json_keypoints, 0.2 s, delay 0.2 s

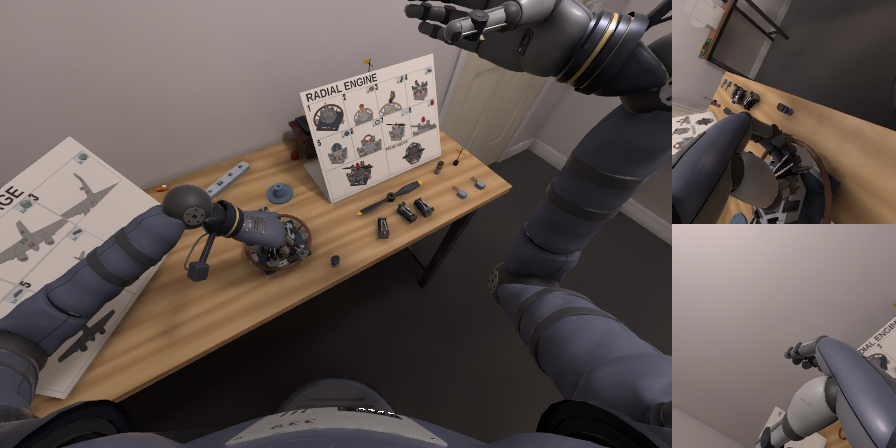R 454 -99 531, -11 99 5, 99 11 5, 96, tips 15 -12 123, 21 106 124, 4 106 125, -13 107 122, -28 104 102. L 436 141 79, 20 4 -98, -6 100 3, 20, tips 15 -29 124, 24 -63 125, 6 -64 125, -10 -43 56, -22 -42 51. Base. Head 0 54. Camera 123 0 625, 58 0 -81, 0 -100 0
{"right": {"points": [467.8, -217.7, 524.9, 396.5, -105.1, 527.9, 511.7, -92.2, 533.3], "thumb": [14.9, -12.1, 123.1], "index": [21.1, 105.7, 124.2], "middle": [3.9, 106.3, 125.3], "ring": [-12.6, 106.7, 121.6], "little": [-28.1, 104.4, 102.2]}, "left": {"points": [412.5, 136.2, 196.8, 434.9, 160.5, 79.8, 437.3, 121.1, 78.7], "thumb": [14.9, -29.2, 123.7], "index": [24.0, -63.5, 125.1], "middle": [6.3, -64.0, 125.0], "ring": [-10.3, -43.1, 56.0], "little": [-21.9, -41.5, 50.9]}, "base": [0.0, 0.0, 0.000], "head": [0.000, 0.950]}

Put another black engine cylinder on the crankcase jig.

{"right": {"points": [467.7, -217.7, 524.9, 396.5, -105.1, 527.9, 511.6, -92.1, 533.4], "thumb": [14.9, -12.0, 123.1]}, "left": {"points": [414.3, 136.1, 186.6, 435.6, 153.3, 69.2, 437.2, 128.8, 68.4], "thumb": [17.9, -58.2, 112.7], "index": [22.0, -49.5, 120.0], "middle": [5.8, -50.8, 119.8], "ring": [-10.7, -42.7, 55.6], "little": [-21.4, -41.5, 50.9]}, "head": [0.002, 0.951]}
